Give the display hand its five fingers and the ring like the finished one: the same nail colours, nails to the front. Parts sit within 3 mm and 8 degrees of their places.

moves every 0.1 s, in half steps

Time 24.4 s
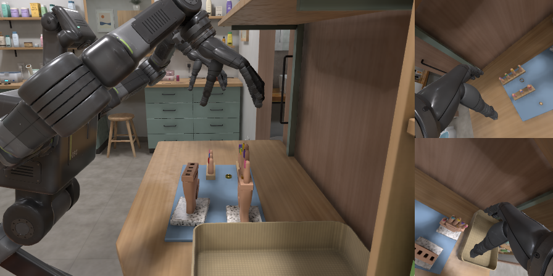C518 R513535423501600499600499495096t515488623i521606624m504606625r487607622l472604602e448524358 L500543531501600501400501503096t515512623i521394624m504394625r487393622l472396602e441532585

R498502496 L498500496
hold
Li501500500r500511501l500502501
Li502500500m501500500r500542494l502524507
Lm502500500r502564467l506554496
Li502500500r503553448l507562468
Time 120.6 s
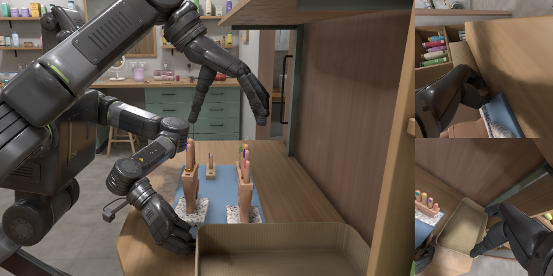C518 R508535385501600499600499495096t515488623i521606624m504606625r487607622l472604602e432533340 L488617409574564521481490598011t514471624i515435625m506457575r490460566l479461560e472576492

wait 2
Lt502501501
Lt502502501
Lt501500501i500502500
L500504496t500495500i500505500
L502506495e510510533
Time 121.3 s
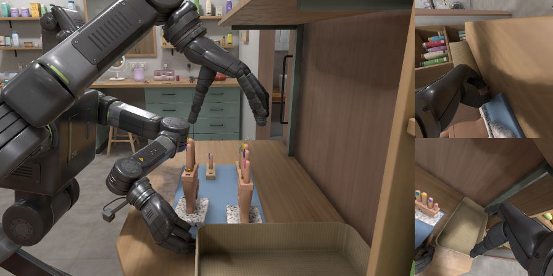C518 R508535385501600499600499495096t515488623i521606624m504606625r487607622l472604602e432534340 L488617409574564521481490598009t515470625i515437625m506457575r490460566l479461560e472576492

Lt500494500i501505500e510514533
L500504496t500495500i501505500
Lt500499499i500502499
Lt501494498i501506498m500500499r500500499l500500499
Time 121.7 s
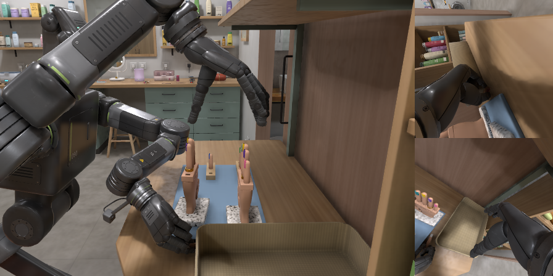C518 R508535385501600499600499495096t515488623i521606624m504606625r487607622l472604602e432534340 L489617409574564521481490598003t515466625i516440626m506457575r490460566l479461560e472578492

Lt501490496i501510496m500500497r500500497l501500497
Lt501493498i501506498
Lm500500497r500500497
Lm500500497r500500497l500500497
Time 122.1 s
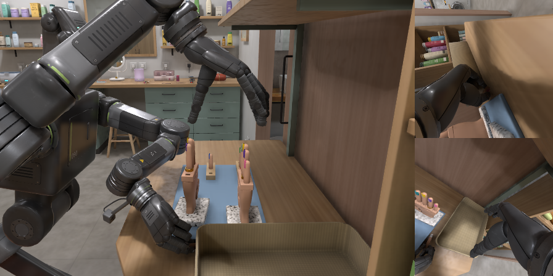C518 R508535385501600499600499495096t515488623i521606624m504606625r487607622l472604602e432534340 L489617409574564521481490598002t515465624i516441625m506456572r491460563l479461557e472578492

L498496496m500500497
L498490496m500500497r500500497e508506534
L496480495m500500497l500499498e505516533
L496474495e505522533
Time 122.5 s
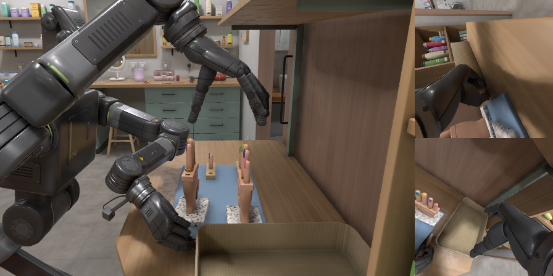C518 R508534385501600499600499495096t515488623i521606624m504606625r487607622l472604602e432533340 L488615409574564521481490598002t515465624i516441625m506456568r491460560l479461554e471579492

L496476495m500500497r499499498e508514530
L497480495
L498490496
L498496496
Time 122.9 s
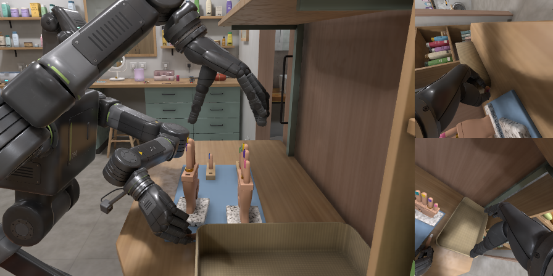C518 R508535385501600499600499495096t515488623i521606624m504606625r487607622l472604602e432534340 L488610409574564521481490598002t515465624i516441625m507456566r490459559l479460553e471580491

Lr500498499l500499499
hold
hold
L498498496
L496488497498500501500
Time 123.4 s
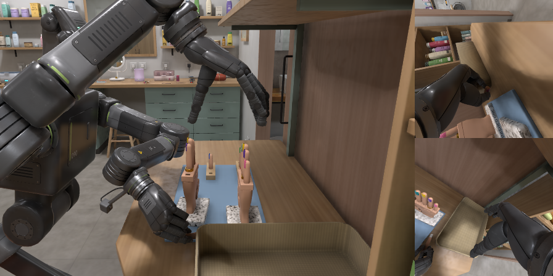C518 R508535385501600499600499495096t515488623i521606624m504606625r487607622l472604602e432534340 L488610409574564521481490598002t515465624i516441625m507456565r490457558l478459552e471580491

L493474499495498503500
L495462503489496505500
L502450508483494511500e527470556
L510440515476492514500e534446570
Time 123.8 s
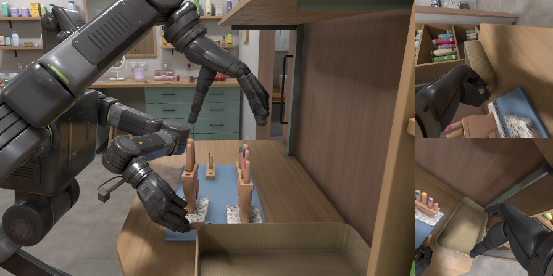C518 R508535385501600499600499495096t515488623i521606624m504606625r487607622l472604602e432534340 L487603410571568518479497598002t515465624i516441625m507456565r490457558l478459552e472577493

L515432522470490517500e536436583
L519430524468488520500e531436592
L521430525467486523500e526438594
L523428524467486523500e519456593
